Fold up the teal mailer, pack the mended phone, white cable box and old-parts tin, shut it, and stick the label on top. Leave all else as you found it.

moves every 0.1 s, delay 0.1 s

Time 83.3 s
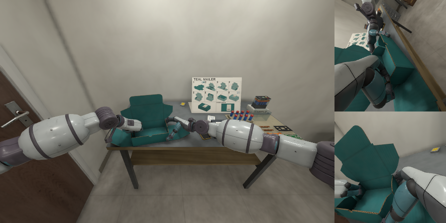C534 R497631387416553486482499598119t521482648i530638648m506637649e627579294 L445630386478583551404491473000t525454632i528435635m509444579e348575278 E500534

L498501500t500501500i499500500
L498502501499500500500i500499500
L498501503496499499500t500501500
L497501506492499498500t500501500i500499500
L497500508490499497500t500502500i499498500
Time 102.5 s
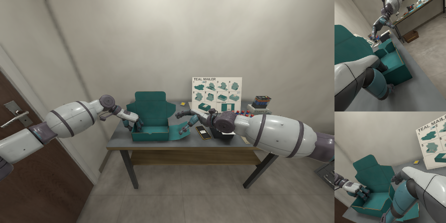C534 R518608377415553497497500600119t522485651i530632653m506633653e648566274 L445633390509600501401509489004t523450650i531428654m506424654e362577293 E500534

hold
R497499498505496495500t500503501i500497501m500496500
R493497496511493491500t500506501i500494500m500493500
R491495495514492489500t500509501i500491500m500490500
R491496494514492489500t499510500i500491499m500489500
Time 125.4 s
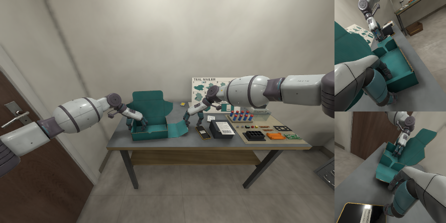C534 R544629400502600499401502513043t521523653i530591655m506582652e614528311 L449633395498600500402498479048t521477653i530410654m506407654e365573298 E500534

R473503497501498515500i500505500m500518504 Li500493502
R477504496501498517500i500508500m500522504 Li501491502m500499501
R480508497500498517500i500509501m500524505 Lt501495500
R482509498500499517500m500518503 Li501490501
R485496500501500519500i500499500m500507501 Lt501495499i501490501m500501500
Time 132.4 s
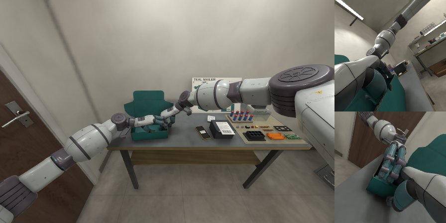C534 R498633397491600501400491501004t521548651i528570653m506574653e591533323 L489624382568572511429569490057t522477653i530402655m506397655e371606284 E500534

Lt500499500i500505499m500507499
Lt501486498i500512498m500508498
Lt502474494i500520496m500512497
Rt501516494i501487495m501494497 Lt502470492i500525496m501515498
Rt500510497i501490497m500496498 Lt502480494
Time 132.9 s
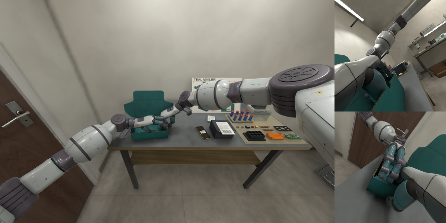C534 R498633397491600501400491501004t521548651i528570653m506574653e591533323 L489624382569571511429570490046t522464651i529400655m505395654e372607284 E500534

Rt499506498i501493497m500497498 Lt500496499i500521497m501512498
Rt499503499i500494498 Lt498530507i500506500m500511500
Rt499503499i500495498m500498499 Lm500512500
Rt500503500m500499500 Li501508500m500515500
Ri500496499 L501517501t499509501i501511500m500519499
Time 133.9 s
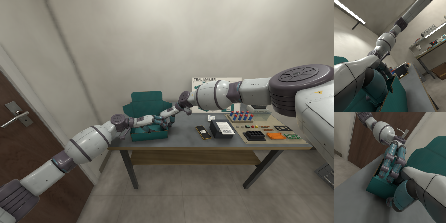C534 R497633397491600500400491501006t520545652i530570653m506574653e591532323 L490622382571569513432572491051t522478654i530409655m506405656e372608282 E500534

Ri499495498
Li500505499m501517495
L497513501497499504500i500504499m501516494
R501503502i500495499 L496523501495499507500i500503499
R501504503 L496529501495499509500i499503499
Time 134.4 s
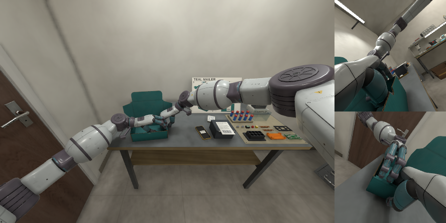C534 R497633397491600500400491501006t520545652i529570654m506574653e591533323 L490622382570570512431571491049t522477653i530409654m506406656e372607283 E500534

Rt502503500 L498529501m500520494
Lm500524494
Rt502504499 Li499511499m500527493
R500503503t501505499m500497499 Li499512499m501529493
Li499513499m501531492
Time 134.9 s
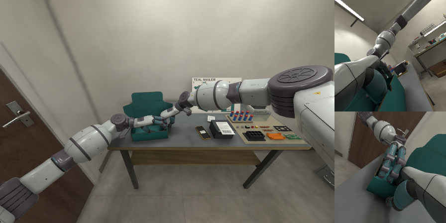C534 R498634398491600500400491501006t521545653i530570654m506574653e591534324 L489624382569572511429570490056t522477653i530402654m505398655e372607284 E500534

Rt501504499 Li499514499m501532492
R501502501t501501500i500498500m500499500 Li499515499m501533491
R502501499t500499500i500501500m500501500 Lm501534490
R503500497499500501500 Li499515499m501535490
R504498497499500502500t500499499i500500499m500501499 Li500516498m502536489
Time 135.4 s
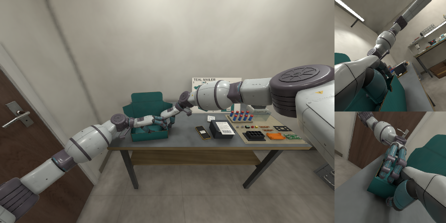C534 R498633397491600501400491501009t520545653i530572655m505575654e592533323 L489624382569571511430570490055t522477653i530404655m505400655e372607284 E500534

R504484501499500507500t500498500i500500499 Lm502536489
R504467506500500514500t500497500i500501499m500502499 Lm502536488
R506463508500500518500t501493501i500507500m500506500 Li499516498m501537488
R507472507499500518500t501493500i500509500m501507500 Li499516498
R506486507499500518500t501495500i500508500m501506500 L500527502496500508500i499515497
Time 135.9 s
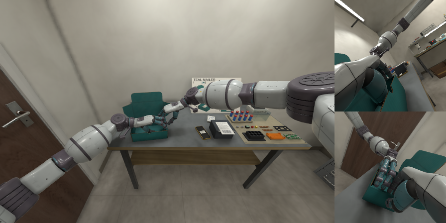C534 R499620397471596501404471501019t521540653i530577654m505581654e602536319 L489623383569571512430570490052t522477653i530407655m506403655e372607284 E500534

R506496506499499518500t500497500i500502500m500501501 Lm501535487
R507502505499500518500m500498501
R508504505499500519500m500496500 L499528501m500535487
R508505504499500519500m500497500 Li498514497
R506506504499500518500
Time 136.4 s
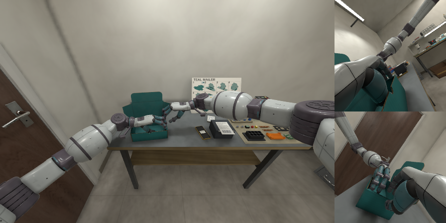C534 R502615398443582501418443500025t521535653i530581654m506582654e611553314 L489623382569571511429570490051t522477653i530408655m506404654e372607285 E500534

R504505504499500512500
hold
R499503504500500501500
Li500513498
R501503504t500497500i500502500m500503500 L498527502
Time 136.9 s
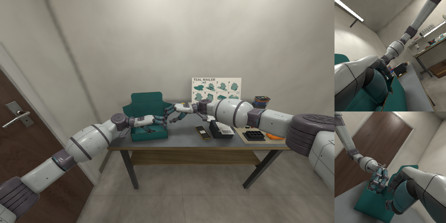C534 R503615398432573501427432500025t521535653i530581654m506581654e613564311 L489623382569571511429570491051t522477653i529408654m504404654e372607285 E500534

R515495503499502500500t500494500i500505500m500506500 L499519502i501513498m503534488e494489504
R530486502499504499500t500491500i500509500m500509500 L500508501e491483506
R539485497499509498500t501490500i500510500m500510500 L501496501495499508500
R539490489499513497500t501489500i500511500m500511500 L501482501496500508500i500513498m499496502
R540495483499515496500t500490500i500509500m500510500e547481462 L487471499498500507500i500508499m499476510
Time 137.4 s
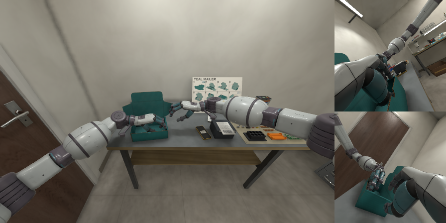C534 R515610395434575506426434508046t521525653i530591654m506591654e623559303 L490621381565576508426566487030t522477653i530416653m507437643e370602284 E500534

R539494482499515496500m500506500 L469465496i500492502m499474510
R537495482499516496500 L455471496499499505500i500489502m499484505e473472489
R536496483499516495500 L450480498498499507500i500490501e473470489
R538496484499515495500 L449486501498499509500m500497500e475470489
R536496485499514496500 L450492501497499511500e479473490
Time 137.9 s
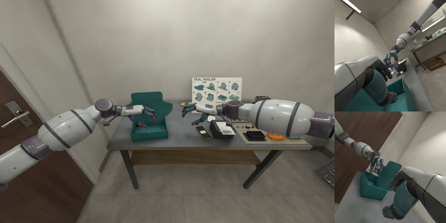C534 R536608387445580523426440532061t521517653i530599654m506599654e645550283 L470607380556582508419557485048t522477653i530408655m506408655e359588283 E500534

R524498491499510498500 L449493501497498512500m500499500e481473490
R509500496 L449492501497497512500e482474490
L457493499496493511500e482476487
L469494497495488509500e482477484
L481493495495485508500
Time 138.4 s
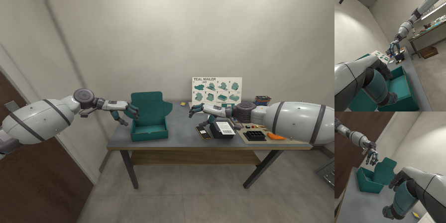C534 R544607383450582528429442541061t521517653i530599654m506599654e652545272 L445604380538592507411538475050t521477653i530407655m506407655e348574276 E500534

L488493494495484507500
L492494494496483506500
L493494495496482506500
L494495494496483505500
L496494494496483505500
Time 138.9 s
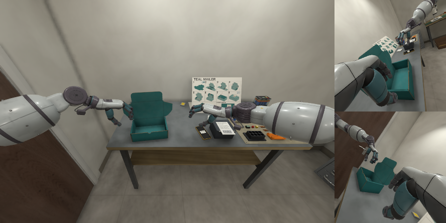C534 R544607383450582528429442541061t521517653i530599654m506599654e652545272 L438600378524597508420524445050t521477653i530407655m506407655e340564269 E500534

L497495494496483505500
L497494495496482505500e495486495
L496495494496482504500
L496494494496483504500
L496495495496483505500
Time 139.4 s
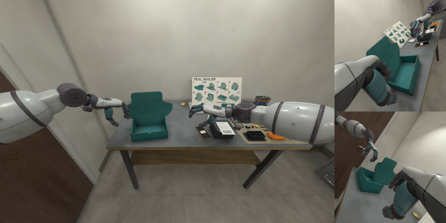C534 R544607383450582528429442541061t521517653i530599654m506599654e652545272 L435598375513599507440513421050t521477653i530407655m506407655e337557265 E500534

L497495495496483506500
L497495495496483505500
L497495495496483505500
L498497497497489503500
L500499499499496502500
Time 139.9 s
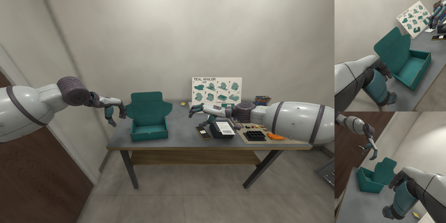C534 R544607383450582528429443541061t521517653i530599654m506599654e652545272 L433595372503600502467503406050t521477653i530407655m506407655e338555267 E500534

hold
hold
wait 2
R499500501
R497498502501501500500
R493494506502502501500
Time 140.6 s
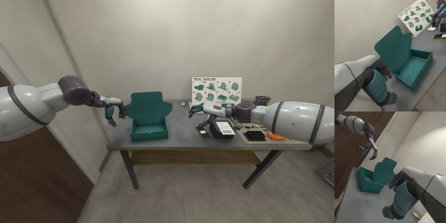C534 R544607384450582528429443541061t521517653i530599654m506599654e652545272 L433595372502600502468503405050t521477653i530407655m506407655e338555268 E500534

R488490510503503503500
R483486514504505504500
R479482518504506505500
R475478521504508505500
R473476523505510506500
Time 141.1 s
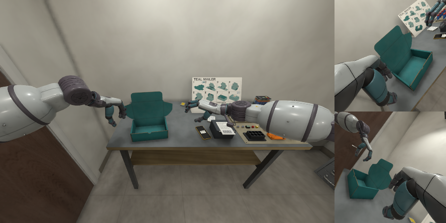C534 R537601390448578536435437542061t521517653i530599654m506599654e650549276 L433595372502600502468503405050t521477653i530407655m506407655e338555268 E500534

R472474523504511507500
R473474523503513507500
R473473522502514507500e485523515
R475477520500514507500e484528514
R478481517496515506500e482533513
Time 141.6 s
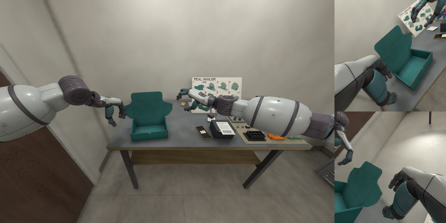C534 R523587403449569550452428551062t521517653i530599654m506599654e643556284 L433595372502600502468503405050t521477653i530407655m506407655e338555268 E500534

R481485513494515505500e481535512
R484491507491514504500e480537510
R488497503489513503500e480538508
R499504500488512500500e481539504
R515515499487512495500e486538498
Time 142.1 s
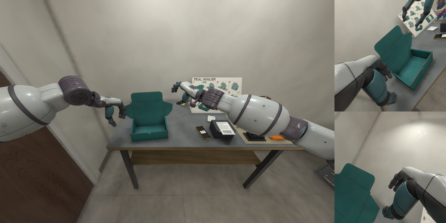C534 R514580410456573552473434570062t521517653i530599654m506599654e633571291 L433595372502600502468503405050t521477653i530407655m506407655e338555268 E500534

R530522498487511492500e491535492
R539527495487510490500e495532488
R544530491487509489500e497530486
R545531486486507489500e499528484
R543530483486505489500e499525485
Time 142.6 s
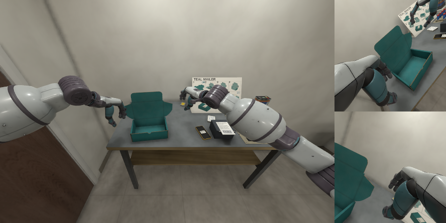C534 R530592407475588539481456588062t521517653i530599654m506599654e629589286 L433595372502600502468503405050t521477653i530407655m506407655e338555268 E500534

R541528480486504489500e498522486
R538526478486503490500e498519487
R535523478487501492500e499517487
R531521479488500493500e499515489
R526518480489500494500e499512491
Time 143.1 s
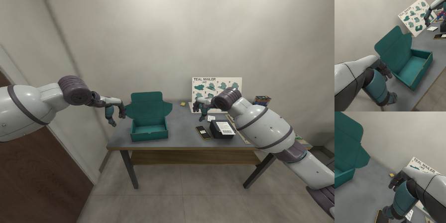C534 R552607395492598517481481596062t521517653i530599654m506599654e629601278 L433595372502600502468503405050t521477653i530407655m506407655e338555268 E500534

R521514482490500495500e498509493
R516510485492500496500e498507494
R511507489495499497500e499505496
R506504494497499498500e500502499
R503502498e499500501
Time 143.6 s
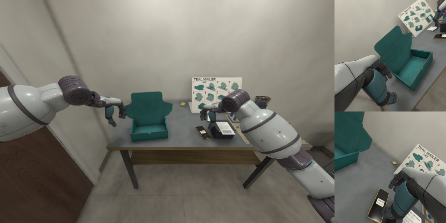C534 R562614385499600502480497598062t521517653i530599654m506599654e628606273 L433595372502600502468503405050t521477653i530407655m506407655e338555268 E500534

hold
hold
hold
R500500500i500501500
Rt500494501i500509500m500503500
Rt499475500i500528495m500519498
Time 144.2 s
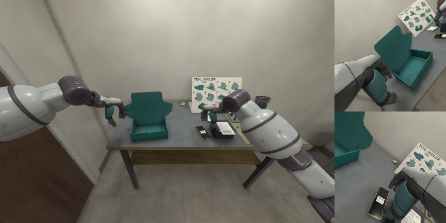C534 R563614385500600501480499598062t521517653i530599654m506599654e628606273 L433595372502600502468503405050t521477653i530407655m506407655e338555268 E500534

Rt500456491i500541488m500538491
Rt499453482i500546480m500546484
Rt501465480m500538482
Rt498482485i500519488
Rt501493493i500508494m500512492
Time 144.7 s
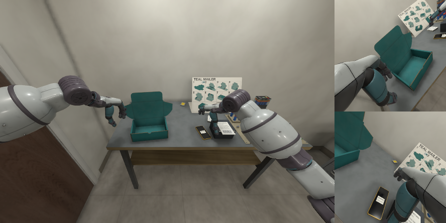C534 R563614385500600501480499598119t521460636i530654635m506652637e628607273 L433595372502600502468503405050t521477653i530407655m506407655e338555268 E500534

Rt501497496m500506496
hold
Rm500501499
R499503500t500507506i500497503m500497503
R498511502t500511510i500493506m500493506
R497518504t500511510i500490509m500490509
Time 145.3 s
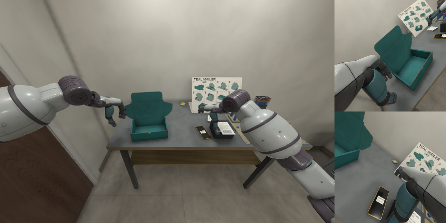C534 R563614385500600501480499598119t521457632i530659631m506660632e628607273 L433595372502600502468503405050t521477653i530407655m506407655e338555268 E500534

R498521504500499499500t500510507i500489509m500489509
R498521503t500509506i500489509m500489509
R498521503500499500500t500507504i500489508m500489508
R498521503i500490507m500495504
R499521503t500502501i500495503m500495503
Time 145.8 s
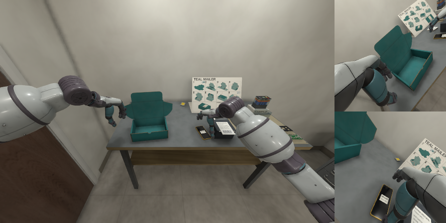C534 R562625387500600501478500598119t521473645i530643645m506643646e626610271 L433595372502600502468503405050t521477653i530407655m506407655e338555268 E500534

R499520501t500502501i500497502m500496502
R499517500t500503502i500501500m500499501
R500513500t500503500i500493503m500496501
R500511500t500496498i500499501m500499501
R500510500t500501500
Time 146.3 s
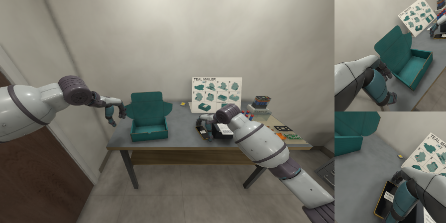C534 R561634387500600501478499598119t521478647i530637649m506638650e625614269 L433595372502600502468503405050t521477653i530407655m506407655e338555268 E500534

Rt500507503i500498501m500499501
Rt500519506i500489503m500495501
Rt500499500i500502499m500501500
R500506501t500498500i500505498
Ri500507497m500502501
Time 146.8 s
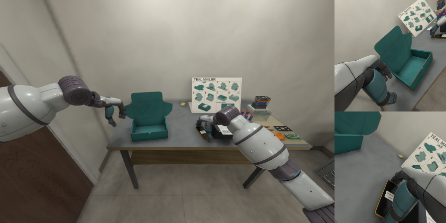C534 R561636388500600502478498598119t521483649i530630652m506636650e625614268 L433595372502600502468503405050t521477653i530407655m506407655e338555269 E500534

R500504500t500501501i500498501m500500502
R500501500t500505503i500493504m500496504
R501500500t500508504i500490505m500492504
Rt500511504i500489504m500489503
Rt500506502m500487501
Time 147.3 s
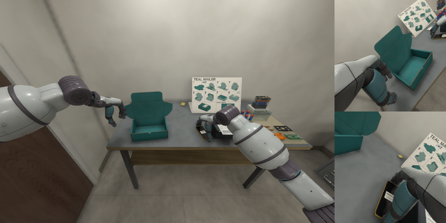C534 R561635388500600502478498598119t521483651i530630653m506635653e625614268 L433595372502600502468503405050t521477653i530407655m506407655e338555268 E500534

Rt501500500i500504499m500495501
R499503497m500496501
R496503492498501500500t500501500i500496501m500497501
R492503486498503500500t500505501i500491502m501495501
R488503478499504500500t500508502i500490502m501493501
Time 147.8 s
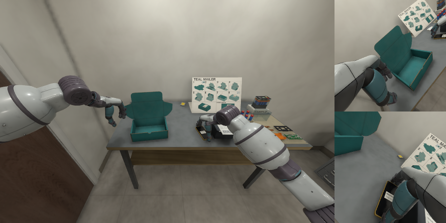C534 R561635387500600502479498598119t521486652i530630654m505630654e625614268 L433595372502600502468503405050t521477653i530407655m506407655e338555268 E500534

R485503472499505500500t501510503m501492501
R483503468498506500500t501513504i499490502m500490501
R482503467498507500500t503513504
R483503468498506500500e499507491
R485503473498505500500m501493501e499506493
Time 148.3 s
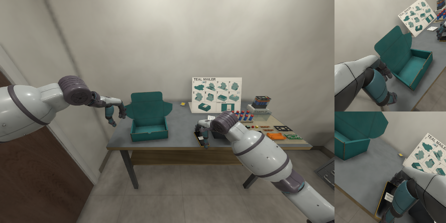C534 R553635373500600502489498599119t521486652i530625654m505627654e625619262 L433595372502600502468503405050t521477653i530407655m506407655e338555269 E500534

R489503479498504500500e498505495
R492504486499503500500
R496504493t500513504
hold
hold
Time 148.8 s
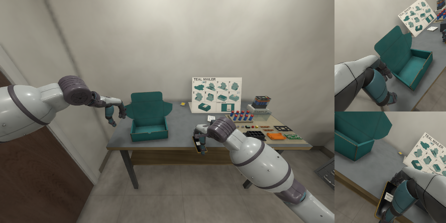C534 R548635364500600502495498600119t521486652i530625654m505627654e625621259 L433595372502600502468503405050t521477653i530407655m506407655e338555269 E500534

hold
R499502498t501506502i500495501m500496500
R499501498t500499500i500499500m500499500
Ri500501500m500501500
R500498499
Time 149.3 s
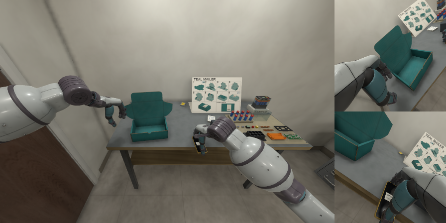C534 R548635363500600501495499600119t521485651i530626654m505627654e624621259 L433595372502600502468503405050t521477653i530407655m506407655e338555268 E500534

R500486500t500499500i500501500m500501500
R500474500i500501500m500501500
R500479500t500496499i500505499m500505500
Rt500494497i500508497m501508498
Rt500492496i500509495m501509496
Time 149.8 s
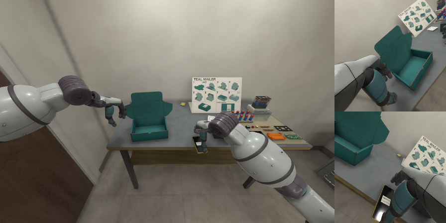C534 R548627363500600501495499600119t521483651i530631653m505631654e625619262 L433595372502600502468503405050t521477653i530407655m506407655e339555268 E500534

Rt500491495i500510494m501508495
Rt500496497i500506496
Rm500503498
hold
Rt500501500i500499501m499500500
Rt500504503i500495504m500497502
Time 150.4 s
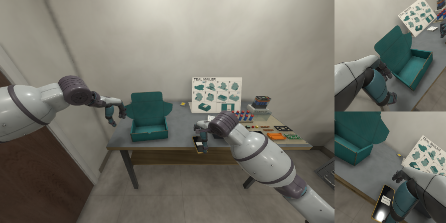C534 R548627363500600501495499600119t521476646i530640647m506641648e624619262 L433595372502600502468503405050t521477653i530407655m506407655e338555268 E500534

Rt500508505i500492505m500493504
Rt501510505i500490505m500491505
Rm500493504
hold
Rm500498501
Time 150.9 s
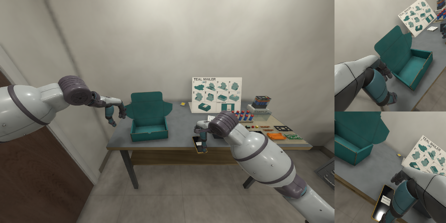C534 R548627363500600501495499600119t522486651i530630653m506632654e624619262 L433595372502600502468503405050t521477653i530407655m506407655e338555268 E500534

hold
hold
hold
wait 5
R499499497501503500500t499508502i500496501m500498500
R498499494503506499500t499511502i500493501m500494500
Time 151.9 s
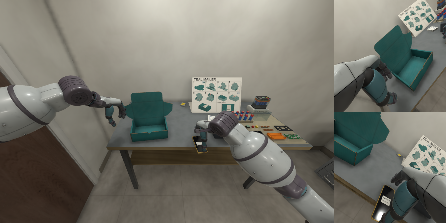C534 R548627363500600501496499600119t522487652i530629654m506630654e624619262 L433595372502600502468503405050t521477653i530407655m506407655e338555268 E500534

R498499493504508499500t500513501i500491500m500491500
R498499493504508499500t500512500i500490500m500490500
R498499493503508499500t500510500i500490500m500490500
R498499493503508499500t500510500i500490500m500489500
R498499493504508499500t500510500i500490500m500489500
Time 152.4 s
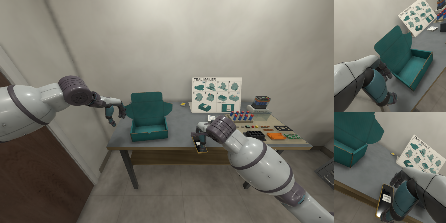C534 R547626360502600507510492599089t521506653i529613655m506616654e622622260 L433595372502600502468503405050t521477653i530407655m506407655e338555268 E500534

R498499493504508499500t500511500i500490500m500489500
R498499492504508499500t500510500i500489500m500489500
R498499492504507499500t500509500i500489500m500489500
R498500492504507499500t500507500i500490500m500489500
R498501493505507499500t500501500i500495500m500495500e496504498
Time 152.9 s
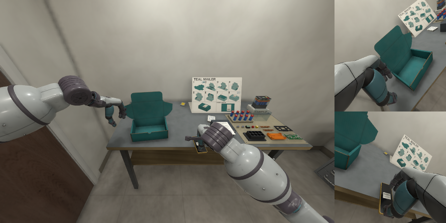C534 R546626356504599515524485596056t521521653i529596655m506599654e620626259 L433595372502600502468503405050t521477653i530407655m506407655e338555268 E500534

R497501492505507498500t500502500i500497500m500495500
R497501492506506498500i500498500m500499500
R497502492506505498500t500510498i500492499m500496499
R497503491507504497500t500501500i501500500m500499500
R497504491508503497500
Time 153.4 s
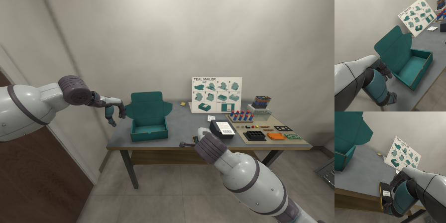C534 R545626352509597524534474590042t522527653i529588654m506592654e618629256 L433595372502600502468503405050t521477653i530407655m506407655e338555268 E500534

R497505492508502497500
R498505493508501497500i500501500
R498506492508500497500
R497506492508500497500
R497505493507500497500
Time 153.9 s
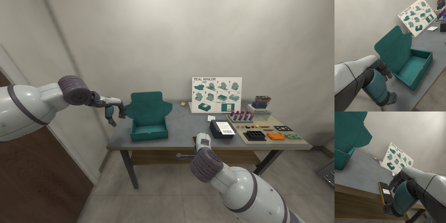C534 R544628348515591538534459584047t521524653i530592655m506592654e618631250 L433595372502600502468503405050t521477653i530407655m506407655e338555268 E500534

R498503496505500498500
hold
hold
R504505500502493500500e521487490
R508510500504486499500
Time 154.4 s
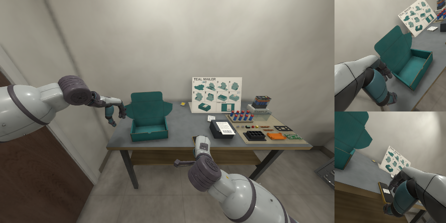C534 R543629347517588544533453582047t521524653i530592655m506592654e619632246 L433595372502600502468503405050t521477653i530407655m506407655e339555268 E500534

R511512499506483499500
R511511499506482500500
R510511500505482500500
R509511503505483500500
R507509509504487500500e525472489
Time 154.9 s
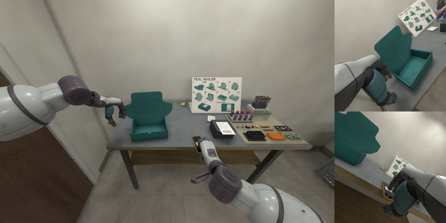C534 R547635348504583555506444583047t521524653i530592655m506592654e639618234 L433595372502600502468503405050t521477653i530407655m506407655e338555268 E500534

R505506514503491501500
R502502519502495501500
R500500520
R499493514
R500487506
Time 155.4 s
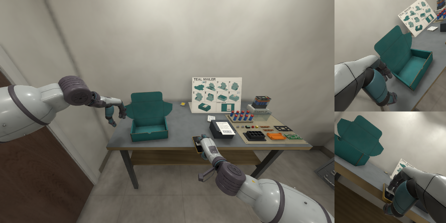C534 R548637356498581559497441581048t521524653i530592655m506592654e644611233 L433595372502600502468503405050t521477653i530407655m506407655e338555268 E500534

R500484502
R500484504t500501500
R499484506e502493511
R499485506
R500490504
